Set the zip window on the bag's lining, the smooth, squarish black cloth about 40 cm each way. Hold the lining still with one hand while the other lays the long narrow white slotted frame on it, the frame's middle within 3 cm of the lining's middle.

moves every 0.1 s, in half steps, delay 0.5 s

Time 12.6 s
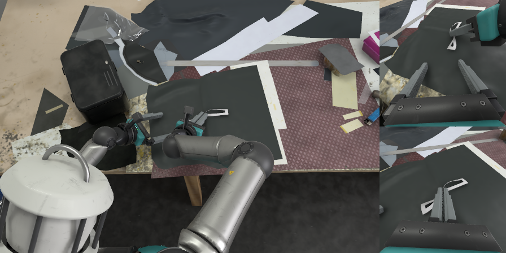C563 R497746385534560572590500457002e523670315 L466746378568557546556500417080e385714296

R500482500500500500540
R499464498500500500533e509476500 L497506499
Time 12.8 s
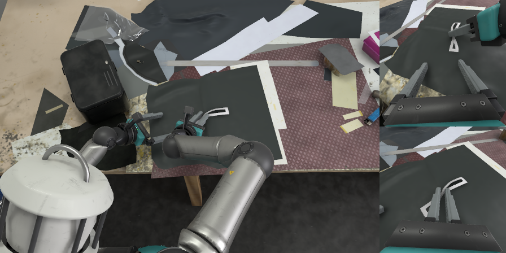C563 R497746385534560572590500457016e523670315 L466746378568557546556500417080e385714296

R497440490e513458500 L496492497
R493422481e521454494 L496470497e503504496
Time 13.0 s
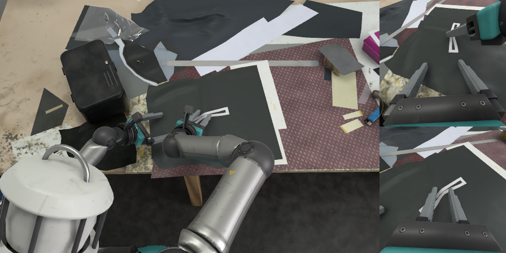C563 R497746385534560572590500457034e523670315 L466746378568557546556500417080e385714296

R485418467e521458489 L493438495e514508488
R480428456e516466492 L486418487e513510486
